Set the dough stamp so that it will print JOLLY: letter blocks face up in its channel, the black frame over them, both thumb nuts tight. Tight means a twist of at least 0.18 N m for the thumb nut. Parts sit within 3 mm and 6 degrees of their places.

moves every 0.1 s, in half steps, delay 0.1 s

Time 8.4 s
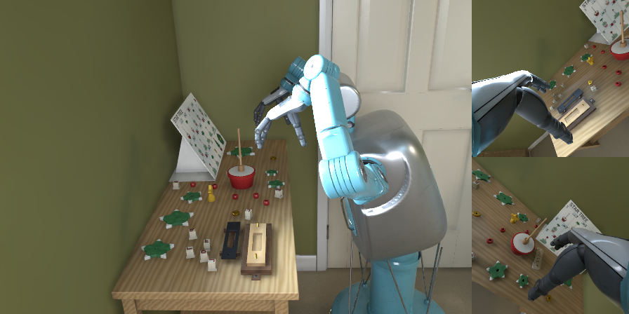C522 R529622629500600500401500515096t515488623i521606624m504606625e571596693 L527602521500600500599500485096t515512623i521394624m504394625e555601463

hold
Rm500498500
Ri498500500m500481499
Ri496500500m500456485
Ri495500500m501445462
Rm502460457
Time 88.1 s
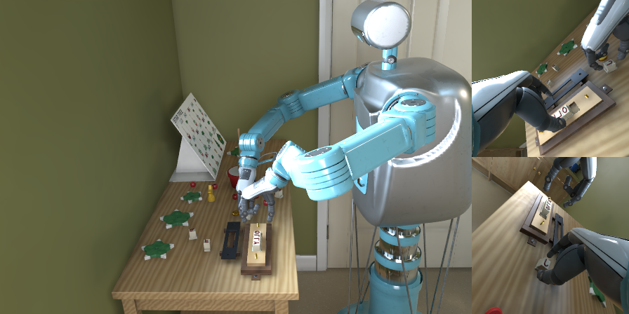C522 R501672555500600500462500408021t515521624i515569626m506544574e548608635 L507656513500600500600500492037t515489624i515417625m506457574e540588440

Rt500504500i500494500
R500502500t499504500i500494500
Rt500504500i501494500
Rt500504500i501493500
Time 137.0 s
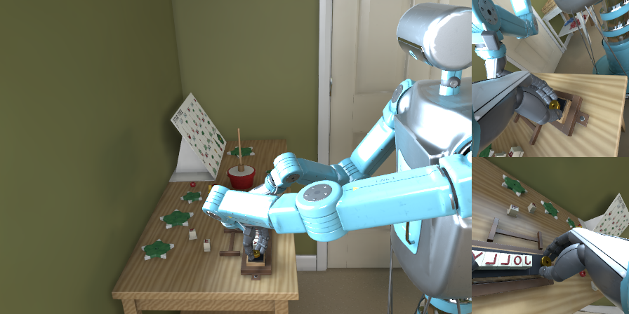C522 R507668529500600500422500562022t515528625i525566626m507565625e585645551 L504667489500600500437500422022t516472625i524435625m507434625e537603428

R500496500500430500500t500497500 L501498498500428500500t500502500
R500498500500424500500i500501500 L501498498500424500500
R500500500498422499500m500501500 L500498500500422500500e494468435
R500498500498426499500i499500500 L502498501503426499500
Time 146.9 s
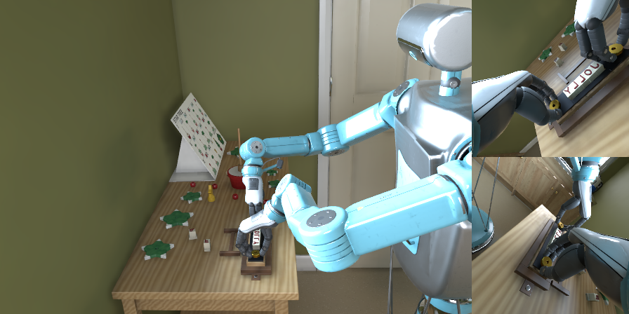C522 R507668529501600501475501403018t514530624i524563625m507563625e574623575 L504668489500600500597500475018t516471624i524437625m506438625e537608413

R502500501499598502500 L501502498501598498500m500507498
R500500500497586501500 L501502498501586498500e489452472
R500500500499578502500 L501502498501580498500
R500500500499572502500 L499500497501572498500
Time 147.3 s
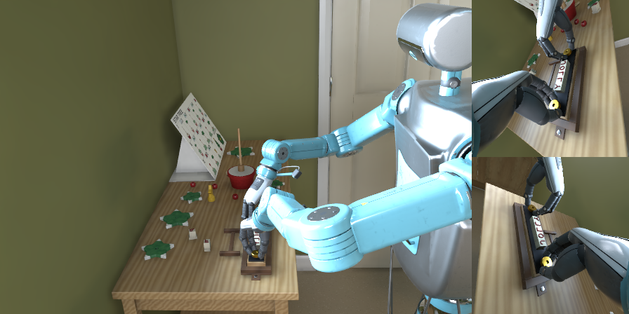C522 R508668529501600500419500442018t514530624i524563625m507563625e586628581 L504668489500600499557500418018t516470624i524437625m506438625e535600402

R498500499499566502500 L497500496500564500500
R500500500500564500500 L496502498500562500500
R500500500500566500500 L498500499500566500500
R499500502500572500500 L498500499501572498500e510546538
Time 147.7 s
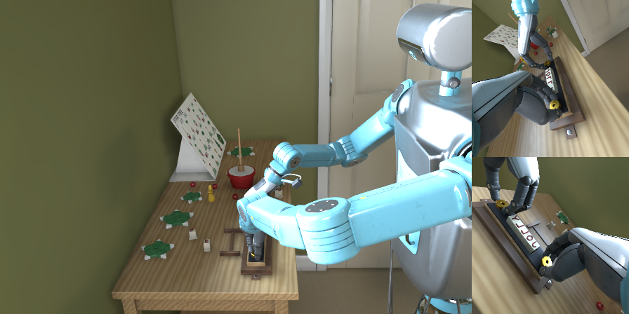C522 R508668529500600499400500495018t514529624i525563625m507563625e589636574 L504667489499600500505500400018t516470624i524437625m506438626e534599404

R499500502502574501500 L500502500499574497500
R499500502502574501500 L500502500499574497500t498490497
R499500502500572500500 L500502500500574500500
R500500500501568498500 L500502500500568500500
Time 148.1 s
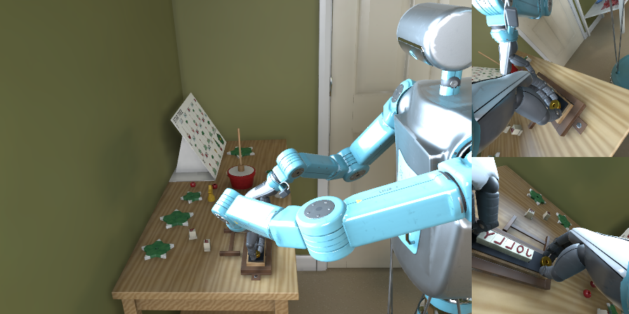C522 R508668529499600499409500542018t515529624i525563625m507562625e587641564 L504668489501600500458500409018t516470624i524437625m506438626e536604415

R500500500503544499500 L503500499500544500500
hold
Rt503513496
L498500499499500502500
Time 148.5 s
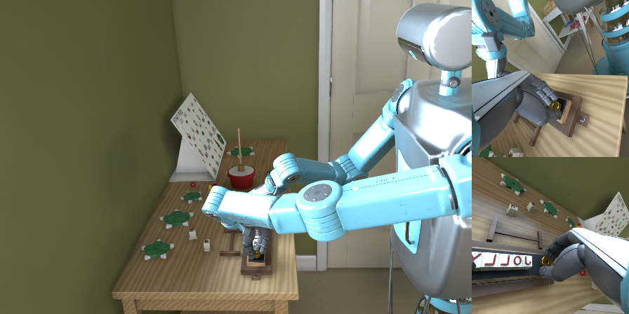C522 R508668529500600500423500564018t515529624i525562625m507562625e583643554 L504668489501600500435501424018t515471624i524438625m506438626e538603430

R499500502500500500500
Rt502511498i499494499m499496499 Lt500491498i499504499m500506498
Rt501504499i499498499m500499499 Lt500496499i500502499m500502499
R500500500500498500500t499500500i500501500m500501500 Lt500501500i500499500m500499500
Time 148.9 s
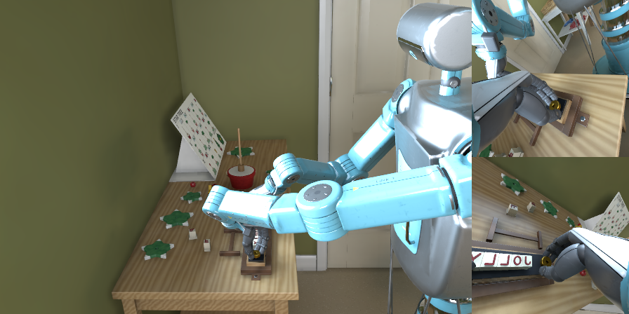C522 R508668529500600500423500564019t515529624i525562625m506562625e583643554 L504668489500600500435500424018t515471624i524438625m506438626e538603429

Rt500499500m500502500 Lt500501500i500499500m500499500
R500500500500496500500t500499500i500502500m500502500 L500500500498496499500t500502500i500498500m500499500
R500500500500474500500t500498500i500502500m500503500 L498500499498472499500t500503500i500498500m500498500
R500498500500446500500t500497500i500504500m500504500 L498500499500446500500t500503500i500497500m500497500
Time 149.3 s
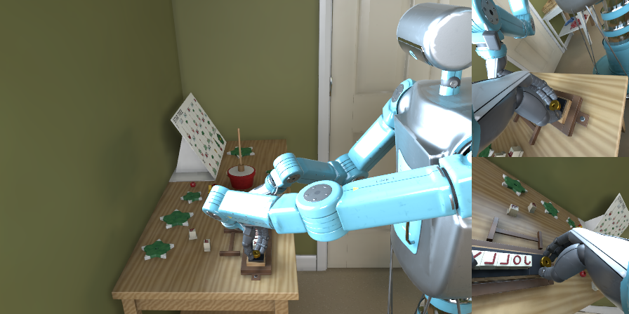C522 R507668529500600500421500561023t515527625i525564625m506564625e583643555 L504667489500600499438500421022t515473624i524435625m506436626e538603429

R500496500500432500500t500497500i500503500 L501498498502432501500e487502398
R500498500500428500500t500499500i500503500 L500496500502428501500t500501500m500498500
R500498500498424499500m500501500 L500498500500424500500t500499500m500498499
R500498500498422499500i499501500 L502498501500422500500
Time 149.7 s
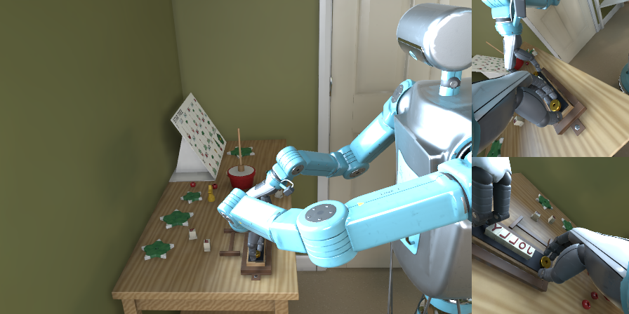C522 R507668529500600501401500515029t515524625i525568625m506568625e588640567 L503667489500600499485499401027t515475624i524433625m506433626e535603410

R500498500497426501500 L502498501503428499500t500499500m500498500
R500498500497432501500 L502498501503432499500t500501500
R498500499498434499500 L502500501501432498500t500501500i500499500
R498500499498428499500 L502500501501428498500
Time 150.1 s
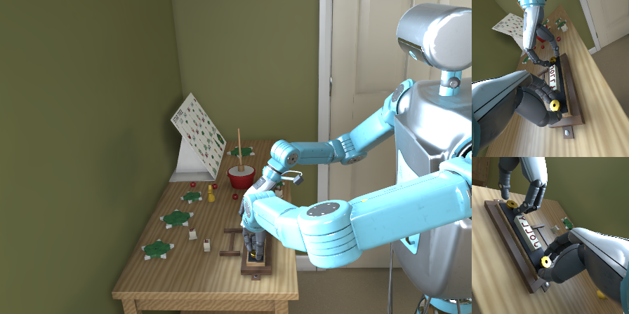C522 R508667529500600500408500462029t515524625i524569625m506568625e589633578 L504667489500600499537499407028t515475624i524433625m507431625e535598401

R500500500498424499500 L500500500500424500500
R500500500500418500500 L497498501501416503500
R500500500500406500500 L496500503501404503500
R500500500498398499500 L497500501500396500500
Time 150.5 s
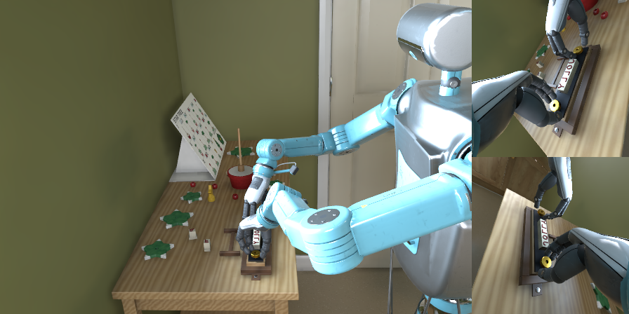C522 R508668529500600501453501412029t515524625i524569625m506568625e581625580 L504667489500600500588500452029t515475624i524432625m506431625e536604405

R498500499498394499500 L500500500500394500500e508528580
R498500499500392500500 L500502500499392502500
R501504498500392500500m500501501 L500504500497392501500
R501504498501410498500m500502501 L503506499498410499500
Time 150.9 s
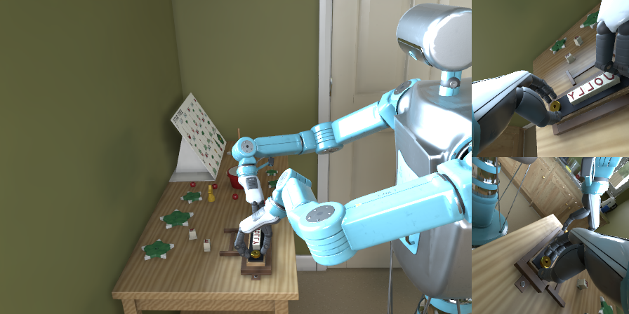C522 R507667529500600499521499402029t515524625i524569625m506567625e568620572 L504667489500600501598500520029t515475624i524432625m506431625e538609418

R501502498503450499500 L503504499498450499500e513504551
hold
hold
hold
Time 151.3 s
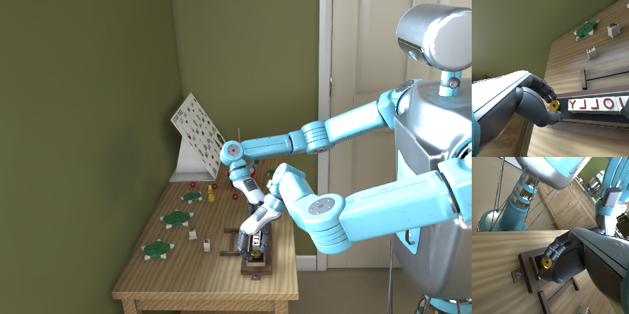C522 R507668529500600500550500414030t515524625i524569625m506569625e559615563 L504667489500600500587500550029t515475624i524432625m506431625e541611430

R500502500t500506500i500496500m500495500 Lt501496500i500504500m500505499
R501502498500502500500i500495500 Lm500505500
Rt500506500i500495500m500494500 Lt500496500i500504500m500505500
Rt501500500i500495500m500495500 Lt500501500i500504500m500505500
Rt501503499i500499499m500498499 Li500504500m500505500
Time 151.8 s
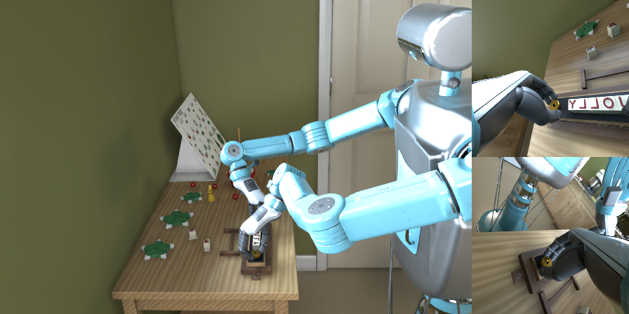C522 R507668529500600500550500413021t515528625i524565626m506565626e560616563 L504667489500600500587500550021t515472624i524435625m506436625e541611430

R500500500500508500500t501509498i499497499m500497498 L500500500500508500500t500498500i499500500m500501500
R501502503500544500500t501515496i499495498m500496497 L502500501500544500500t501491498i499501499m500502498
R501502503500582500500m500495498 L502502501500584500500t501486497i499503499m500504498
R502500501500602500500t502514496i499493498m500494498 L500502500500602500500t501489497e478476407
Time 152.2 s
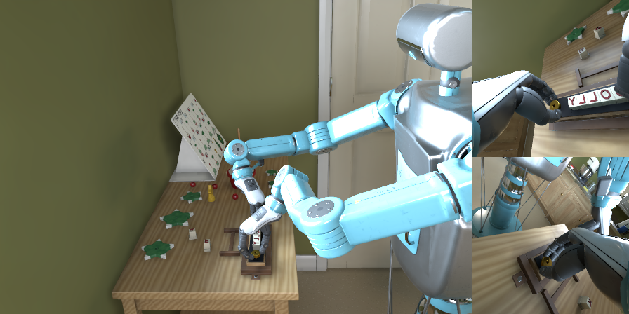C522 R507668529500600500520500402019t514531624i524564625m507564625e566620570 L504668489500600500598500519019t516471624i524436625m507437625e539610421

R500502500500606500500 L500500500501606498500i499505499m500505498
R500502500500606500500 L500500500501606498500t500489497
R500500500500606500500m499493498 L500500500501604498500e493466432
R500500500499596502500 L500502500501596498500t499490497
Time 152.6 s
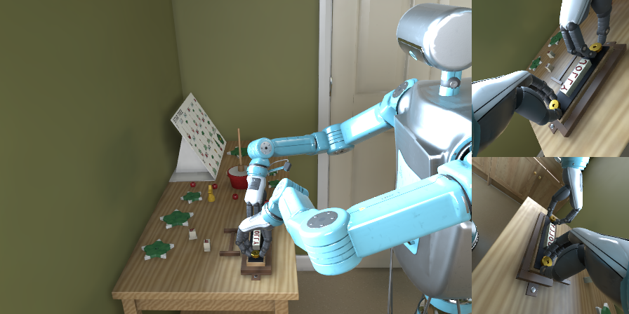C522 R508668529501600501444501417018t514530624i524564625m507564625e582625580 L504668489500600500583500444018t516470624i523436625m507437625e536604404

R500500500499584502500 L500502500501586498500e489452477
R500500500497576501500 L501502498501578498500
R500500500497570501500 L498500499500568500500
R500500500500566500500 L496500498500562500500
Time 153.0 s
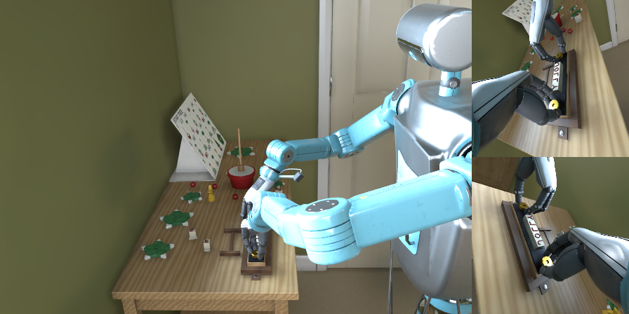C522 R508668529500600499408500461018t514531624i524564625m506564625e589630580 L504668489500600499538499407018t516470624i523436625m507437625e534595402

R498500499500564500500 L496500498500562500500
R498502499500568500500 L498500499500570500500e508544524
R500500500502574501500 L500500500500576500500
R500500500503578499500 L500502500501578498500
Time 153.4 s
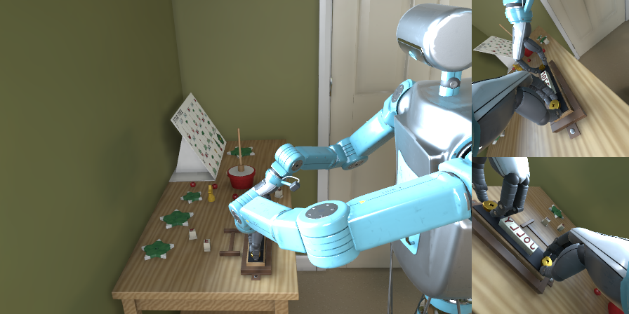C522 R508668529500600499400500505018t514531624i524564625m506563625e589635574 L504668489500600499495499400018t516470624i523436625m507437625e535600405

R499502502501576498500 L500502500500576500500
R499500502500572500500 L500500500500574500500
R500500500502562501500 L502500501500562500500
R500500500502534501500 L502500501499536502500
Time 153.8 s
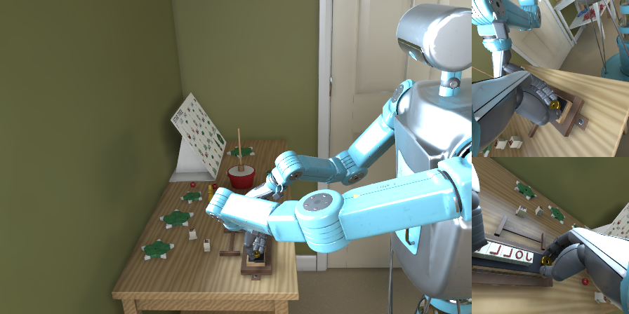C522 R508668529500600499418500557018t515530624i524564625m506563625e584642560 L504668489501600500443501418018t516470624i523436625m507437625e536604422

hold
hold
Rt503512497i499494499m500495498 Lt499491498i500505498
Rt501505499i499497499m500498499 L498500499500498500500t499496499i500502499m500502499
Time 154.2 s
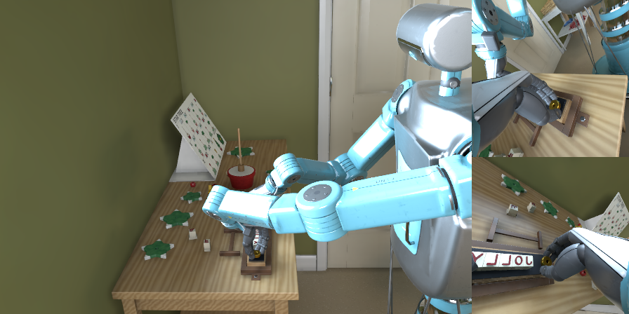C522 R508668529499600500423500564018t514530624i524564625m506563625e583643556 L504668489500600500435500424018t515470624i524437625m507437625e538603429

Rt500499500i500501500m500501500 Lt500501500i500499500m500499500
R500500500500494500500 L499500497500494500500m500499500
R500500500500470500500t500499500i500502500m500501500 L498500499500472500500t500502500i499498500m500499500
R500498500500446500500t500498500i500502500m500502500e518484555 L498498499500446500500t500502500i500498500m500498500e488502414
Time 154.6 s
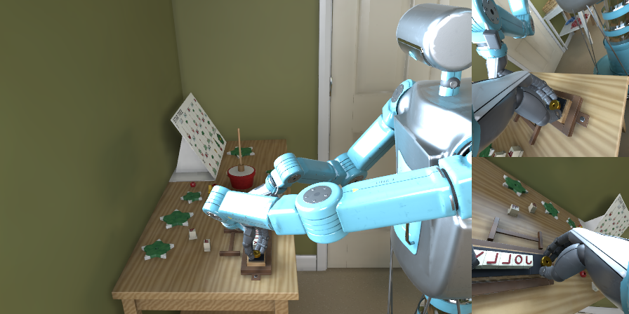C522 R508668529499600500417500556022t514528625i524566625m506565625e584642558 L504668489500600500443500418022t515472624i524435625m507435625e537604424

R500498500500432500500t500497500i500503500m500504500 L501498498500432500500t500502500i500498500m500497500
R500498500500426500500 L501498498500424500500i500498500
R500498500498424499500t500498500 L500498500500422500500i500499500
R499496502498424499500t501499500 L500496500502424501500e494466448
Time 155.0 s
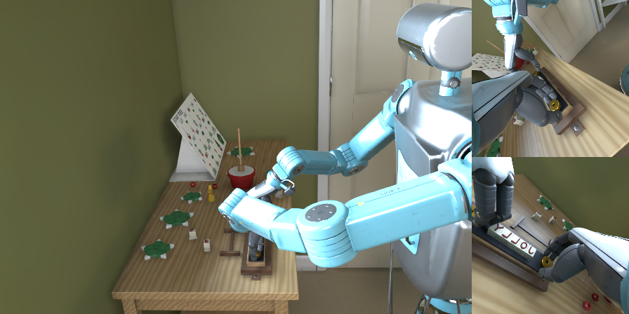C522 R508668529500600500401500513028t514526625i524568625m506568625e587638569 L504667489500600499487499401026t515473624i523432625m507432625e535603410

R499496502498428499500 L502498501503430499500
R500498500498434499500 L502500501503434499500i500499500m500499500e496478480
R500500500498434499500 L502500501501434498500t500501501
R499500502498430499500 L500498500501428498500
